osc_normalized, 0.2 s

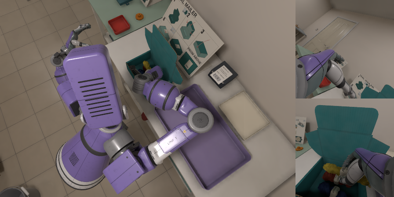R 437 135 150, 12 47 -88, 98 -19 3, 27, tips 16 25 124, 21 66 125, 3 68 125, -13 68 121. L 288 492 214, 86 -51 2, -48 -81 -33, 96, tips 15 12 123, 21 -106 124, 4 -106 125, -13 -107 122. Base. Camera 141 -205 1004, 21 25 -95, 78 -62 0

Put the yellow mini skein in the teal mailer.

[-0.005, 0.103, -0.097, 0.000, 0.000, 0.000, 0.74, 0.000, 0.000, 0.000, 0.000, 0.000, 0.000, 0.000, 0.000, 0.000, 0.000, 0.000, 0.000, 0.000, 0.000, 0.000, 0.000, 0.000, 0.000, -1.00, 0.000, 0.000, 0.000, 0.000, 0.000, 0.000, 0.000, 0.000, 0.000, 0.000, 0.000, 0.000, 0.000, 0.000, 0.000]
